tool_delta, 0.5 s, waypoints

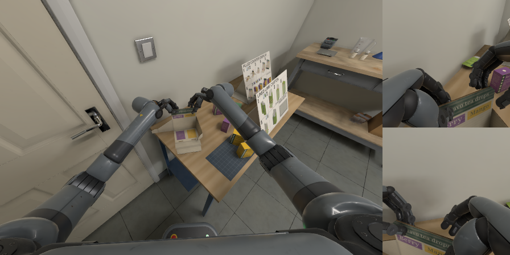R 5 480 579, -55 82 -17, -23 5 97, 44, tips 17 16 124, 26 77 125, 6 76 125, -15 74 121. L -87 493 559, 60 80 7, 4 6 -100, 0, tips 20 -47 119, 25 -61 125, 6 -58 123, -13 -54 121. Base. Camera 639, 0 75 67, 100 0 0

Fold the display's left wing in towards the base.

R498504523500500500481t499510500i499490500m500492500r500493500 L488503515497498497500t501480489i498520492m500508497r500504498 B500500500
